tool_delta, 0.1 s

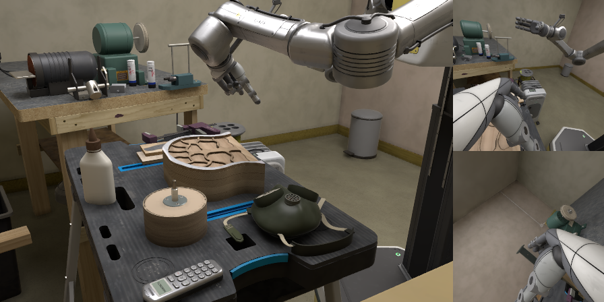R 2 53 1388, -50 -1 -87, -86 -11 50, 104, tips 9 -10 133, 25 112 135, 7 113 135, -11 113 131. L 60 232 1035, 61 77 19, 36 -6 -93, 73, tips 9 11 133, 16 -111 135, 7 -47 80, -11 -43 71. Camera 458, 0 36 93, 100 0 0

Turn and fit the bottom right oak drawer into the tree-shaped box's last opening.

R500500500 L510506500500501500500t500500500i500498500m500500500r500500500
